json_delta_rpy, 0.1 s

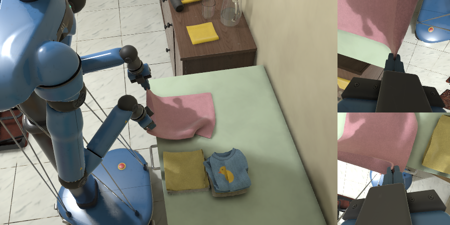R 300 -23 913, 34 16 -93, 42 -91 0, 6. L 301 195 913, 24 0 -97, -97 0 -24, 4. Base. Camera 318 -878 2172, 4 58 -81, 99 -13 -5

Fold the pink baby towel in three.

{"right": {"grip": 0.07}, "left": {"grip": 0.01}, "base": {"forward": -15.1, "left": 0.0, "turn_left": 0.0}}
